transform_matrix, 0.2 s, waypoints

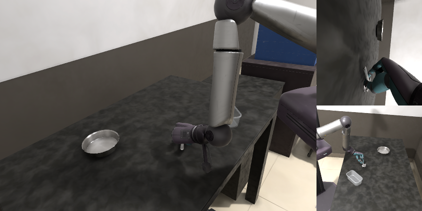R 277 437 18, 74 -13 -66, 22 97 5, 2, tips 15 35 124, 16 57 125, 7 45 62, -10 43 56, -22 42 51. Camera -364 513 537, 88 1 -48, -4 -99 -9
matrix: -0.639 0.217 0.738 0.277 0.181 0.975 -0.130 0.437 -0.748 0.051 -0.662 0.018; gripper: 0.002; thumb: 0.015 0.035 0.124; index: 0.016 0.057 0.125; middle: 0.007 0.045 0.062; ring: -0.010 0.043 0.056; little: -0.022 0.042 0.051

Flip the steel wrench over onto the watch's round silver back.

matrix: -0.620 0.216 0.755 0.277 0.173 0.975 -0.136 0.437 -0.765 0.046 -0.642 0.016; gripper: 0.000; thumb: 0.016 0.048 0.120; index: 0.018 0.044 0.120; little: -0.021 0.042 0.050
